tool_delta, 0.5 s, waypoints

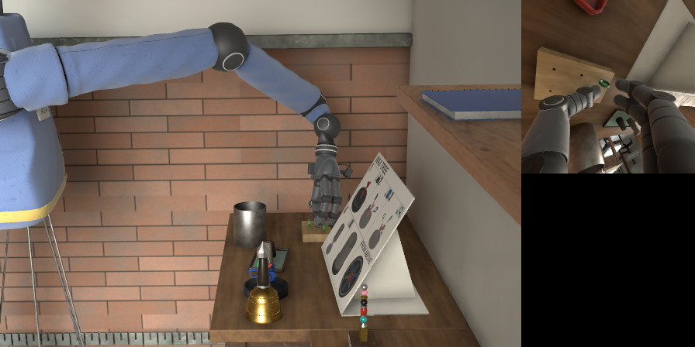R 161 660 2018, -8 90 -43, 33 -38 -86, 21, tips 0 -23 176, 15 21 178, -15 21 178. Base. Camera 721, 0 25 97, 100 1 0

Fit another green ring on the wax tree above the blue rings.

R501498506500500500494t500504500i500496500m500495500 B500500500
